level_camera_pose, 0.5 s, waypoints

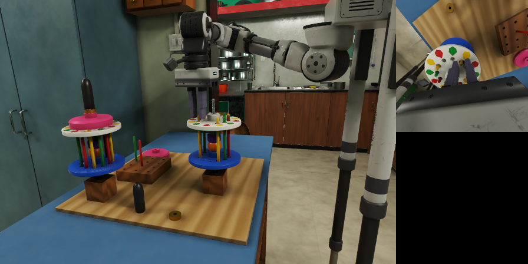R -5 126 686, 0 100 -1, -83 0 55, 17. Base. Camera 1172, -1 25 97, 100 4 0
R499532422500600499417500555017 B500500500

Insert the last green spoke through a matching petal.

R485527433500600499410500544024
